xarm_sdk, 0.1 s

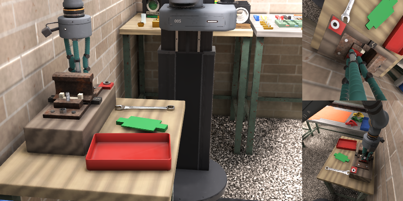R 481 -318 145, 0 0 -100, 28 96 0, 29. Base. Camera 1583 81 521, -92 -14 -37, -14 99 -1
arm.set_servo_cartesian([480.8, -318.0, 144.6, 179.9, 0.1, 163.7])
arm.set_gripper_position(194)
base.move(0.0, 0.0, 0.0)

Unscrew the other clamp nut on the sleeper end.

arm.set_servo_cartesian([480.7, -317.4, 144.4, 180.2, -0.3, 147.2])
arm.set_gripper_position(81)
